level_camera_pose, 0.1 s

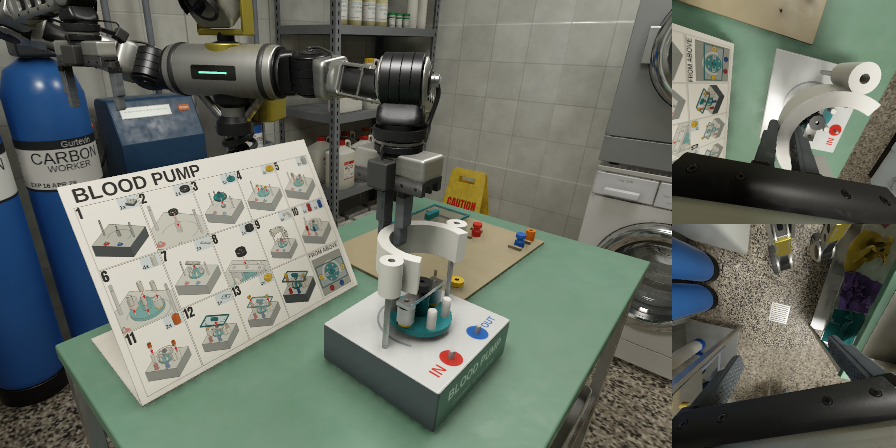R -505 126 918, 0 100 0, 96 0 -29, 110. L 83 250 544, 0 100 0, 72 0 -69, 17. Base. Camera 440, 0 40 92, 100 -1 0
R374532479500600500596500471110 L521563386500600500572500431017 B500500500

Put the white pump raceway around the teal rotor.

R374531480 L521564386500600500572500431000
